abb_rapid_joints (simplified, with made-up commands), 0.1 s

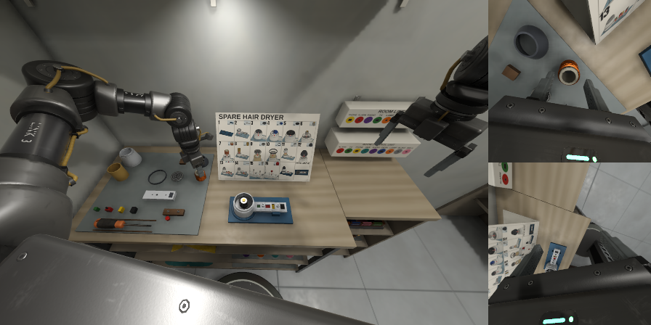R joints 141 35 -133 110 -68 34 -157, 485 -310 341, 0 0 -100, -73 -69 0, 110. L joints 99 38 -120 101 -64 2 105, 517 304 80, 0 0 -100, -73 -69 0, 58. Torso joints 747. Base. Camera 126 17 640, 64 14 -76, 21 -98 0
T_ROB_R: MoveAbsJ [140.8,35.2,-132.7,110.4,-67.8,33.7,-157.0], v10, fine, tool0;
T_ROB_R: g_MoveTo 110.0;
T_ROB_L: MoveAbsJ [98.8,37.8,-120.2,100.9,-64.3,2.4,105.0], v10, fine, tool0;
T_ROB_L: g_MoveTo 57.6;
Set_torso [747.4];
Set_base [0.0,0.0,0.0];

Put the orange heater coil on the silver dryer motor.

T_ROB_L: MoveAbsJ [96.7,37.5,-120.5,99.5,-63.0,1.1,104.0], v100, fine, tool0;
